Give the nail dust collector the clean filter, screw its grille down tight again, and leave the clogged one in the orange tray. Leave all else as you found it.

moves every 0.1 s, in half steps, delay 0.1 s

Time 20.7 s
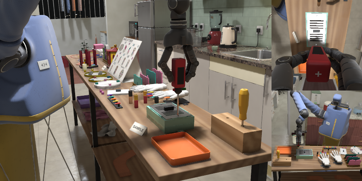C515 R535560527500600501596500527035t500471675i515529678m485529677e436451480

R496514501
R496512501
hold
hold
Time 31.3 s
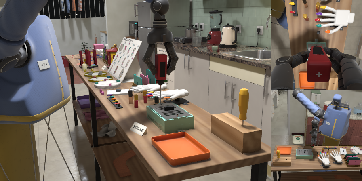C515 R521561567500600502596499527035t500472675i515529678m485529678e444450491

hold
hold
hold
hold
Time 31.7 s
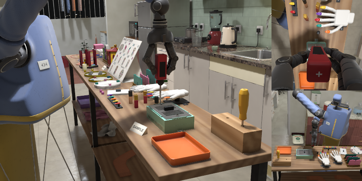C515 R521561567500600502596499527035t500472675i515529678m485529678e444450491

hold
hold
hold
R499504502
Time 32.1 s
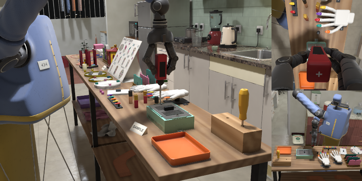C515 R521561567500600502596499527035t500472675i515529678m485529678e444450491

R499498502
R498490501
R496482501499500498500
R496480495
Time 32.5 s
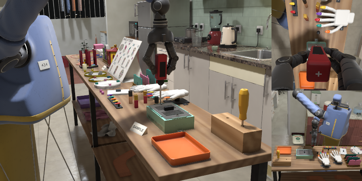C515 R521560567500600502596500527035t500471675i515529678m485529678e443449490

R495482491501500496500
R498490494
hold
hold
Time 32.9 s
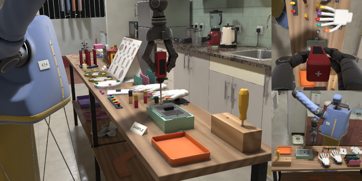C515 R521558565502600503596497527035t500471675i515529678m485529678e441449488

hold
hold
R496500501
R499504502
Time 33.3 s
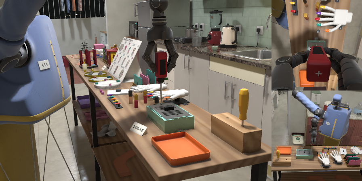C515 R521558565502600503596498527035t500471675i515529678m485529678e441449488

R499506502
R499506502
R499506502
R499506502
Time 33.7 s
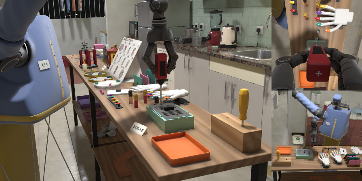C515 R521560565502600503596498527035t500471675i515529678m485529678e442450488

R499496502
hold
R499496502
hold
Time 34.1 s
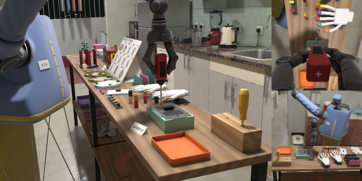C515 R521560565502600503596498527035t500471675i515529678m485529678e442451488

hold
hold
R499490502
R499486502
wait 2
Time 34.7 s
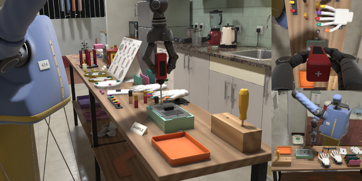C515 R521559565502600503596497527035t500471675i515529678m485529678e441450488

hold
hold
R499500502
R497504505
R497506505
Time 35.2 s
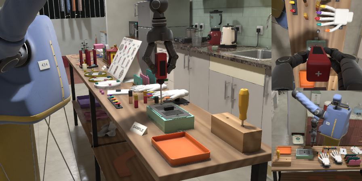C515 R521560565502600503596498527035t500471675i515529678m485529678e442450488

R499506502
R499496502
hold
R499496502
hold
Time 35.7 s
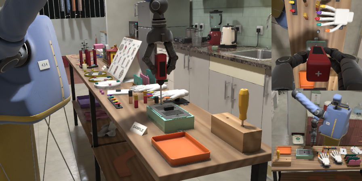C515 R521561565502600503596498527035t500471675i515529678m485529678e442451488

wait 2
R499496502
R499504502
R499514502
R499518502
hold
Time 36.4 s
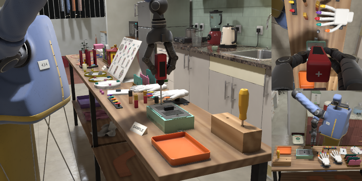C515 R521561566502600503596497527035t500472675i515529678m485529678e442451487

hold
R500514500
hold
hold
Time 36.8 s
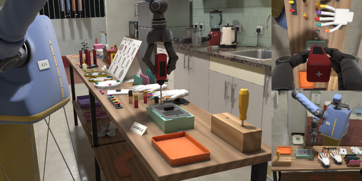C515 R521561565502600503596497527035t500472675i515529678m485529678e443451488

hold
R496512501
hold
hold
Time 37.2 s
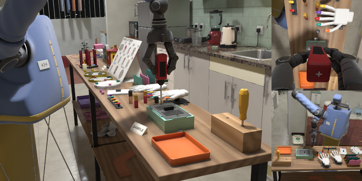C515 R521561565502600503596497527035t500472675i515529678m485529678e443451488

hold
hold
hold
R499512502
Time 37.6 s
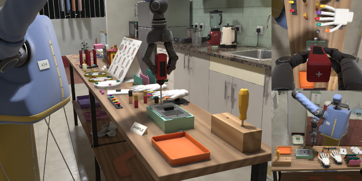C515 R521561565502600503596497527035t500472675i515529678m485529678e442451487

hold
hold
hold
hold
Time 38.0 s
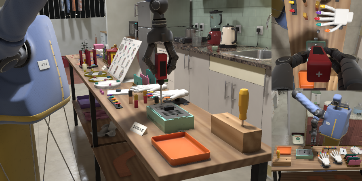C515 R521560565502600503596497527035t500472675i515529678m485529678e443451488

hold
hold
R496514501
hold
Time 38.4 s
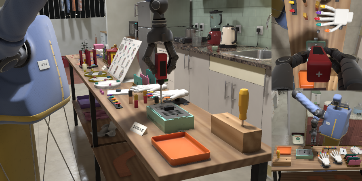C515 R521560565502600503596497527035t500472675i515529678m485529678e442451488

R498512501
hold
hold
R497514503
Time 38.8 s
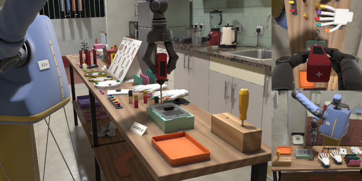C515 R521560565502600503596497527035t500472675i515529678m485529678e442451488

hold
hold
hold
hold
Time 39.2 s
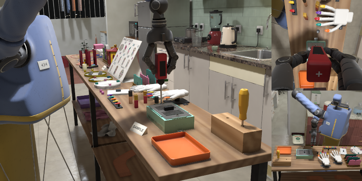C515 R521560566502600503596497527035t500472675i515529678m485529678e442451488

hold
hold
hold
R498504501
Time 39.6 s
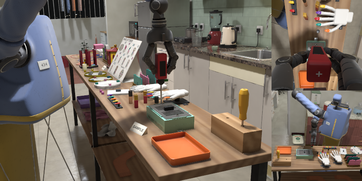C515 R521560566502600503596497527035t500472675i515529678m485529678e442451488

R498492501
R505478494
R512460486
R528450469
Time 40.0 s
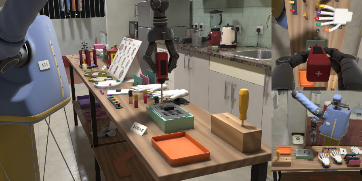C515 R523558564502600503596498527035t500471675i515529678m485529678e442451488

R546454453e487470520
R563472437500498500500e490466530
R569484431e503486524
R572494426e519508513
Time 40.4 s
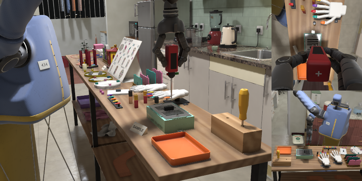C515 R535550551501600503596498528035t500471675i515529678m485529678e439445492

R571496424e524514512
R570496427e527514515
R569496429e533518519
R571496429499498498500e541530517
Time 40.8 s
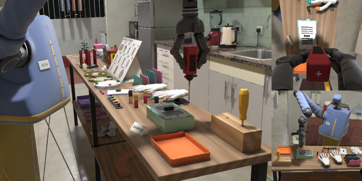C515 R549550536501600503596498528035t500471675i515529678m485529678e443446494

R573498428
R572498426
R569498429
R565504437
